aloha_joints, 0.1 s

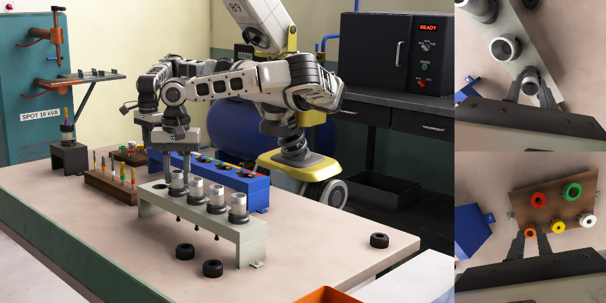R joints 113 90 -118 134 -93 86 -138, 293 -332 53, 0 0 -100, 5 -100 0, 24. L joints 113 29 -117 78 -67 80 -91, 526 177 126, 0 0 -100, 74 -67 0, 33. Torso joints 347. Base. Camera 1236 1234 561, -61 -74 -28, -77 63 0
[1.966, 0.511, -2.040, 1.354, -1.176, 1.401, -1.582, 0.30, 1.971, 1.562, -2.055, 2.335, -1.627, 1.503, -2.415, 0.22, 0.347, 0.000, 0.000, 0.000]

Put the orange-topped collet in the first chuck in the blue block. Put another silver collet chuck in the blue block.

[1.961, 0.511, -2.040, 1.354, -1.179, 1.397, -1.582, 0.00, 1.969, 1.557, -2.057, 2.331, -1.626, 1.503, -2.414, 0.00, 0.347, 0.000, 0.000, 0.000]
